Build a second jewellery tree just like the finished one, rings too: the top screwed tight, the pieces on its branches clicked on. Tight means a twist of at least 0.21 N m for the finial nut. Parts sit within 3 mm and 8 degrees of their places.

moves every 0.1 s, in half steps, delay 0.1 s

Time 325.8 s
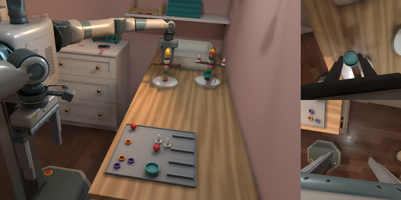C528 R436622383500600500484500401128e374574328 L540651665501600500597499474052e457584641

L495504505
L495504507
L497504507
L499504506
L503504506
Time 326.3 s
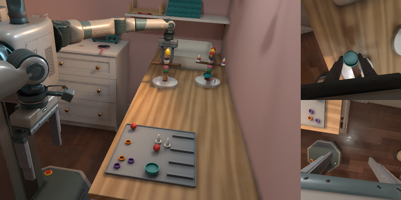C528 R436622382500600500484500401128e374574328 L539651665501600499596499474052e458584641

L503504504
L496502501
hold
L494502501500500500500
hold
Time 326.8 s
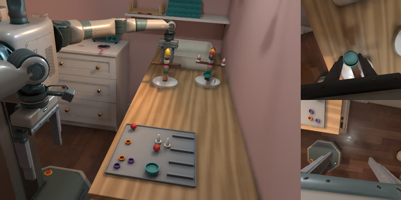C528 R436622383500600500484500401128e374574328 L540652666500600499597499474052e458584641

L496502501
L496502499
L496504499498500500500
hold
L498504498
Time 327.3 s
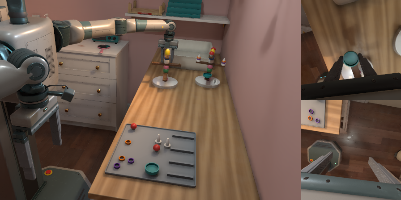C528 R436622383500600500484500401128e374574328 L540653666500600499597499474052e458584640

L498504498498500500500
hold
L498506498498500500500
L498506498498500498500
hold
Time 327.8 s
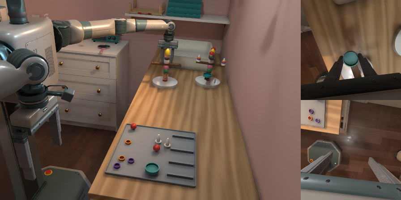C528 R436622383500600500484500401128e374574328 L540653666501600497597498474052e458585640

L500504498
hold
L498500500500500500500
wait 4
L498500500500500500515
L498500500500500500510
hold
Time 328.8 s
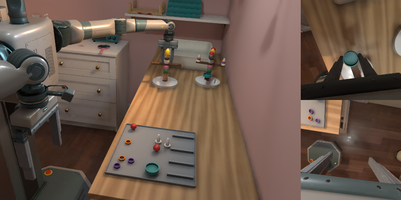C528 R436622383500600500484500401128e374574328 L540653666501600497597498474067e458585640

hold
L500494498
L498476498
L497452496
L496418490
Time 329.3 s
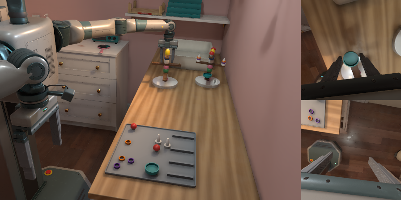C528 R436622383500600500484500401128e374574328 L540652666501600497597498474062e458584640

L496392478500502500500
L492384453
L489392423500506500500
L485412397500506500500
L484432379500508500500
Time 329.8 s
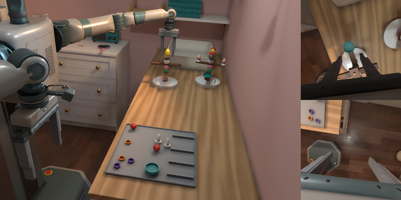C528 R436622383500600500484500401128e374574328 L539629655502600497596498472062e455577643

L482452367500508500500
L483466361500510502500
L482478357498510502500
L482486357498510502500
L480492355498508500500e520496486
